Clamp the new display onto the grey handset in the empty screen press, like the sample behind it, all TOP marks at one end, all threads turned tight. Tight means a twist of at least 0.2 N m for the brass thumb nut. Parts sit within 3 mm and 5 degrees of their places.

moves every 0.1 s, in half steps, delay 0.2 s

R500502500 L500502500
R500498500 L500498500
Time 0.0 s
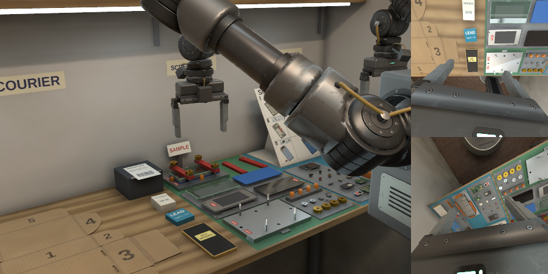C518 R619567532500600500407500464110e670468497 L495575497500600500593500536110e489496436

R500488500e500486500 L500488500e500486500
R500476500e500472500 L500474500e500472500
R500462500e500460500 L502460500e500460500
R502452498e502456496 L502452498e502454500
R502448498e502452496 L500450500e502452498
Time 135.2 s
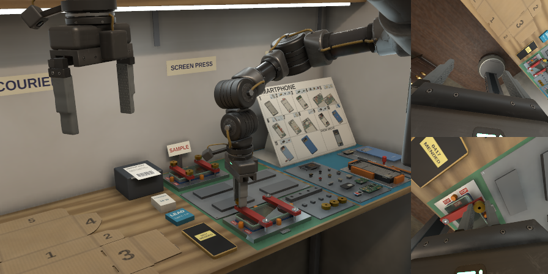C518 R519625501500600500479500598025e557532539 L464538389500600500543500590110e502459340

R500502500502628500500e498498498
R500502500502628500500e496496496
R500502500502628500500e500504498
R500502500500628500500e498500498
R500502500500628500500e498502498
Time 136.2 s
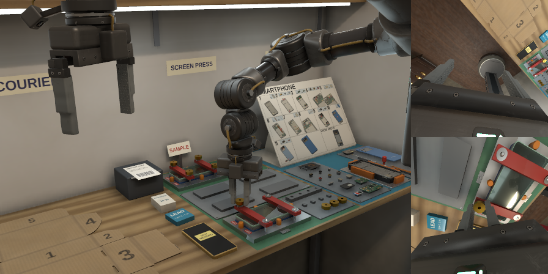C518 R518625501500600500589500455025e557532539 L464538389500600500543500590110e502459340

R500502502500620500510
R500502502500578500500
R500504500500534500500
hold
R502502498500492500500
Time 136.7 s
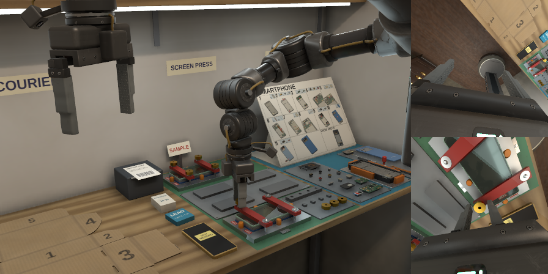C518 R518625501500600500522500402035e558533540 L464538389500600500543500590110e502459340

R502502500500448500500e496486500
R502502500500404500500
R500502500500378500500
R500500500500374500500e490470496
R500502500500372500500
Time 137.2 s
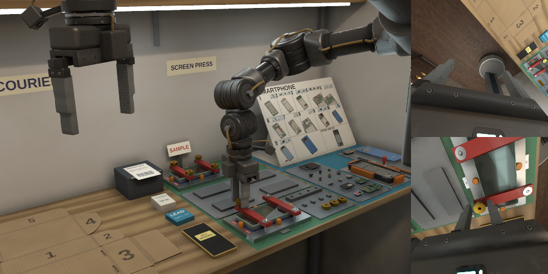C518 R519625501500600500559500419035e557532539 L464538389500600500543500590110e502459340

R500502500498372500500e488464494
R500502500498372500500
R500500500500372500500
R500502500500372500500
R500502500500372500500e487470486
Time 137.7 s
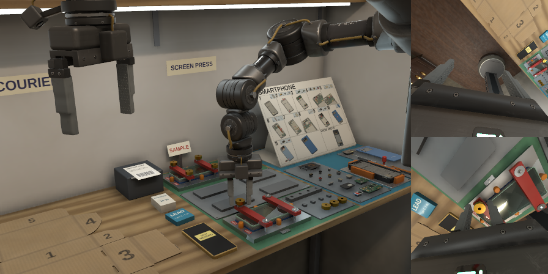C518 R518625501500600500598500518035e554524538 L464538389500600500543500590110e502459340

R500502500500374500500e492482492
R500500500500372500500
R502502500498372500500e498500500
R500502500498372500500e502498502
R502504500500372500500e500502500
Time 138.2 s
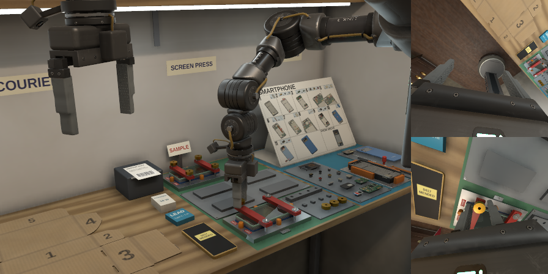C518 R519626501500600500537500593035e552518535 L464538389500600500543500590110e502459340

R500502502500372500500e498500498
R500502500500370500500e502502502
R498500500500372500500e502502502
R500502500500372500500e500502500
R500502500500372500500e498498498
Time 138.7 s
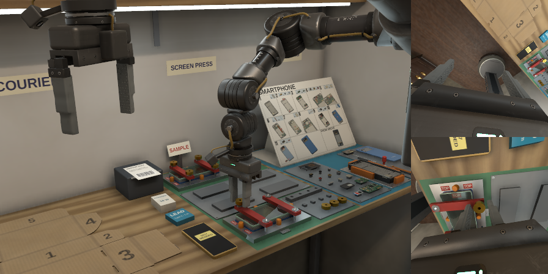C518 R519625501500600500433500574035e552518535 L464538389500600500543500590110e502459340

R502502500500372498500
R500502500500380498485
R500502500500422500500
hold
R500502500500494500500
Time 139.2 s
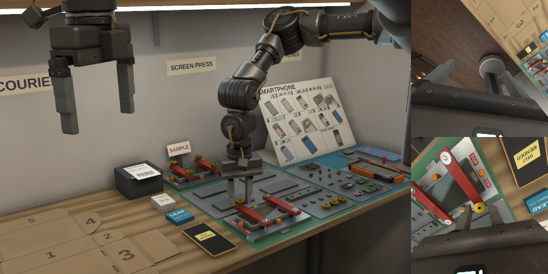C518 R518625501500600501404500474035e551516534 L464538389500600500543500590110e502459340

R500502502
hold
R500502502500500500493
hold
R500502502500500500504
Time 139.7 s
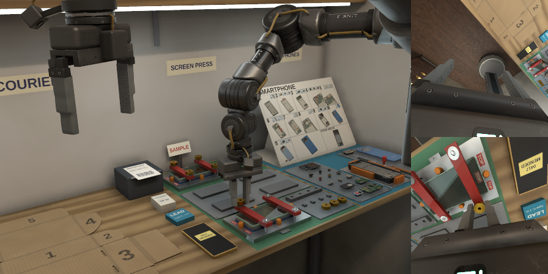C518 R519626501500600500409500459025e551515533 L464538389500600500543500590110e502459340

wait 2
R500502502500550500500
R500502502500600500500
R500502502500628500500
R500502502500628500500
R500502502502626500500
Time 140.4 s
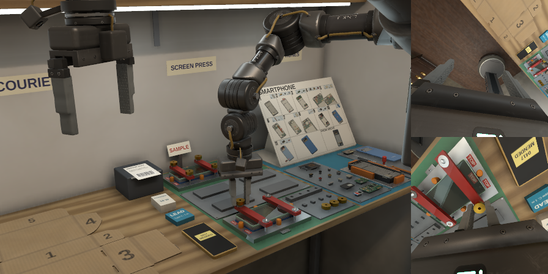C518 R519626501500600500400500490025e552517535 L464538389500600500543500590110e502459340

R500502500502628500500
R500502500502630502500
R500502500500628502500
R500502500500628502500e510522508
R500502500500626500500
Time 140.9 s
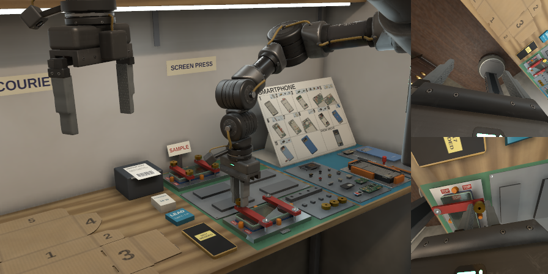C518 R519626501500600500448500586025e555526538 L464538389500600500543500590110e502459340

R500502500500628500500
R500502500500628500500
R500502500500628500500e502506500
R500502500500628500500
R500502500502628500500e498496498
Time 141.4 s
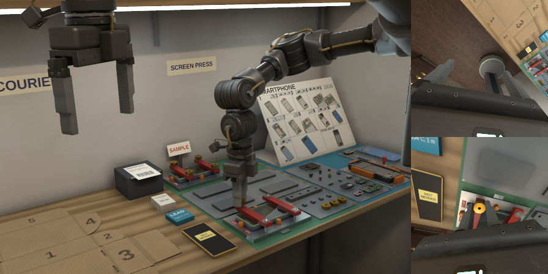C518 R519626501500600500555500584025e558532540 L464538389500600500543500590110e502459340

R500502500502628500500e500500500
R500502500502628500500e498496498
R500502500500628500500e500500500
R500502500500630500500e500498500
R500502500500628500500e500500500
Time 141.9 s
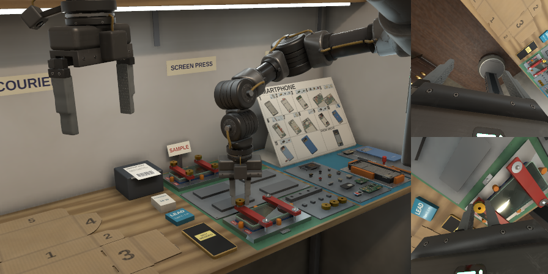C518 R519626501500600500600500499025e558532539 L464538389500600500543500590110e502459340

R500502500500628500500e500500500
R500504500500620500510
R500502500502580500500
hold
R502504500500506500500
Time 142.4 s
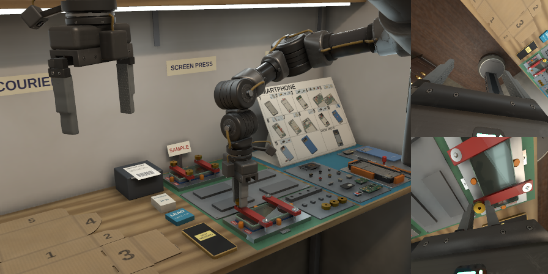C518 R519626501500600500543500410025e558533540 L464538389500600500543500590110e502459340

R502504500500492500500
R500502500500450500500e496486500
R500502500500404500500
R500502500498378500500e490468498
R500502500498372500500
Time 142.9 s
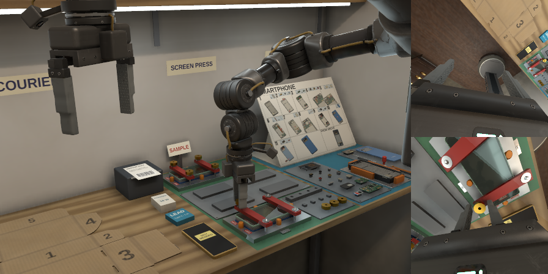C518 R519626501500600500524500403035e558533539 L464538389500600500543500590110e502459340

R500500500500372500500
R502502500500370500500
R500502500500372500500e484466487
R500502500500372500500
R500500500500372500500
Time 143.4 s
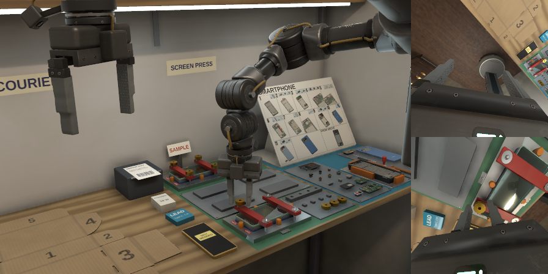C518 R518626501500600500596500473035e555526538 L464538389500600500543500590110e502459340

R502502500500372500500
R500502500500372500500e492484492
R500502500500374500500
R500502500500372498500e500496498
R500500500500372500500
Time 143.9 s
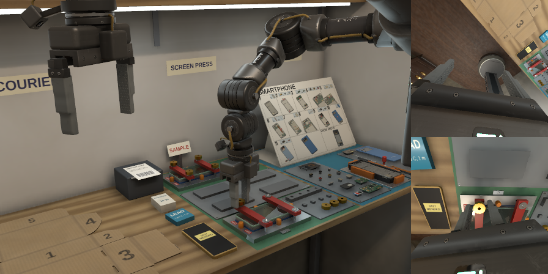C518 R519626501500600500557500582035e552519535 L464538389500600500543500590110e502459340

R500502500498372500500e500504502
R500504500498372500500e500506502
R500502502500372500500e502502502
R500500502500372500500e500500500
R502502500500372500500e500500500
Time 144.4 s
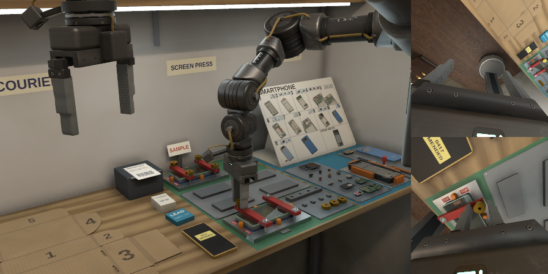C518 R519626501500600500451500587035e552519535 L464538389500600500543500590110e502459340

R502504498500372500500e500500500
R500502500500372500500
R500502500500380498485
R498500500500422500500
hold
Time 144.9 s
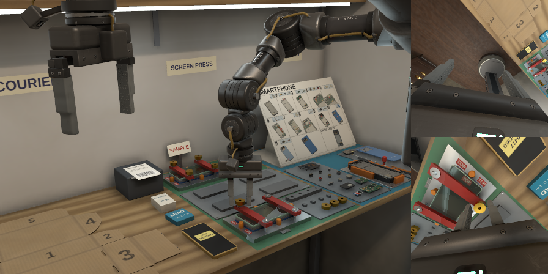C518 R519626501500600500400500493035e552517535 L464538389500600500543500590110e502459340

R500502500500494500500
hold
R500502500500500500493
R500502500500500500504
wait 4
R500502500500550500500
R500502500500600500500
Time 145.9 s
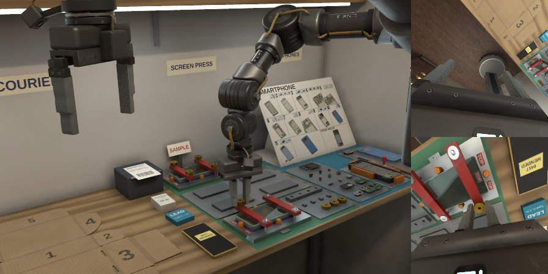C518 R519626501500600500409500459025e551515533 L464538389500600500543500590110e502459340

R500502500500628500500
R500502500500628500500
R500502500500630502500
R500502500500628502500
R500504500500626500500
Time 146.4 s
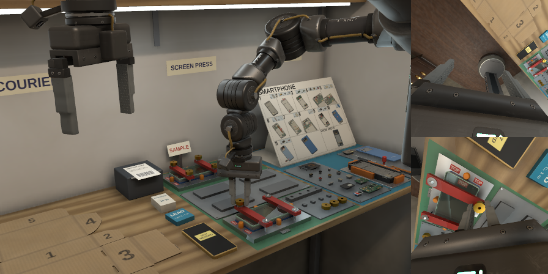C518 R519626501500600500403500524025e553521536 L464538389500600500543500590110e502459340

R500504500500628500500
R500504500500630500500
R500504500502628500500e508522504
R500504500502628500500
R500504500502628500500
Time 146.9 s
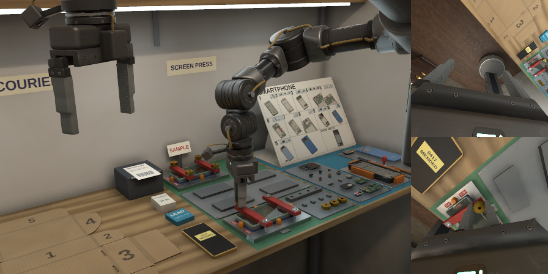C518 R519626501500600500490500600025e556529539 L464538389500600500543500590110e502459340

R500504500500628500500e504508502
R500504500500628500500e500500500
R500504502502628500500e498496498
R500504502502628500500e502504500
R500504502502626500500e500500500
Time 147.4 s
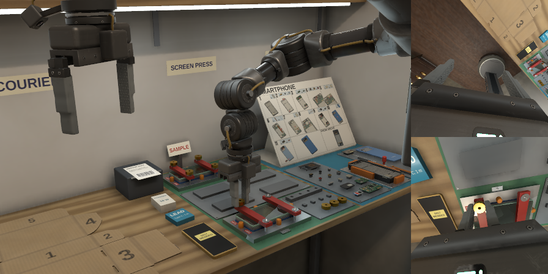C518 R519626501500600500585500552025e558532539 L464538389500600500543500590110e502459340

R500504502500628500500e500502500
R500504502500628500500e500500500
R500504502502628500500e502502500
R500504502502628500500e498498498
R500504500502620500510
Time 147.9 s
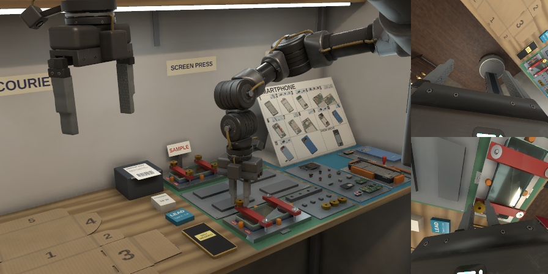C518 R519626501500600500584500446025e558533539 L464538389500600500543500590110e502459340

R500504500500580500500
R500504500500534500500
hold
R502502500500492500500
R502502500500450500500e496486500
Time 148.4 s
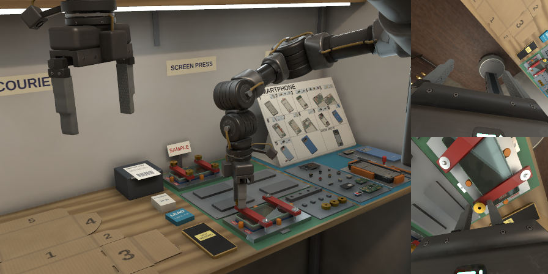C518 R518626501500600500520500402035e558534539 L464538389500600500543500590110e502459340

R500502500500404500500
R500500498500376500500
R500500500500372500500e488466496
R500502500498372500500
R500502500498372500500
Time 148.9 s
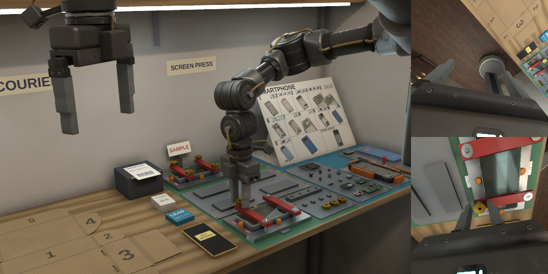C518 R519626501500600500568500427035e557531539 L464538389500600500543500590110e502459340

R500502500500372500500
R500502500500374500500e485468485
R500502500500372500500
R500502500500370500500
R502502500500372500500e492482492
